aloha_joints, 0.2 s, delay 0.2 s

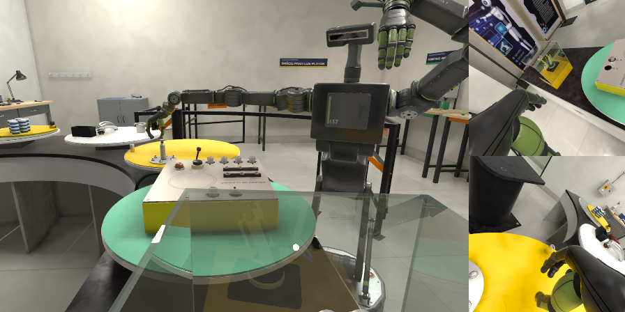R joints 68 92 -71 32 86 -53 10, 226 -896 181, -1 0 -100, 36 -93 0, 32, tips 15 23 124, 24 70 126, 6 70 125, -10 40 66, -22 39 59. L joints 131 28 -85 86 93 -97 59, 477 95 503, 0 0 -100, -100 0 0, 96, tips 15 12 123, 21 -106 124, 4 -106 125, -13 -107 122, -28 -104 102. Torso joints 378. Base. Camera 1317 70 464, -87 -41 -27, -43 90 0
[2.285, 0.483, -1.477, 1.502, 1.622, -1.701, 1.025, 1.00, 0.015, 0.012, 0.123, 0.021, -0.106, 0.124, 0.004, -0.106, 0.125, -0.013, -0.107, 0.122, -0.028, -0.104, 0.102, 1.190, 1.613, -1.243, 0.550, 1.508, -0.918, 0.177, 0.34, 0.015, 0.023, 0.124, 0.024, 0.070, 0.126, 0.006, 0.070, 0.125, -0.010, 0.040, 0.066, -0.022, 0.039, 0.059, 0.378, 0.000, 0.000, 0.000]

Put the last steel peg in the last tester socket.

[2.283, 0.481, -1.478, 1.498, 1.620, -1.699, 1.023, 1.00, 0.015, 0.012, 0.123, 0.021, -0.106, 0.124, 0.004, -0.106, 0.125, -0.013, -0.107, 0.122, -0.028, -0.104, 0.102, 1.192, 1.608, -1.240, 0.543, 1.504, -0.920, 0.175, 0.34, 0.015, 0.023, 0.124, 0.024, 0.070, 0.126, 0.006, 0.070, 0.125, -0.010, 0.040, 0.066, -0.021, 0.039, 0.060, 0.378, -0.078, -0.059, 0.092]
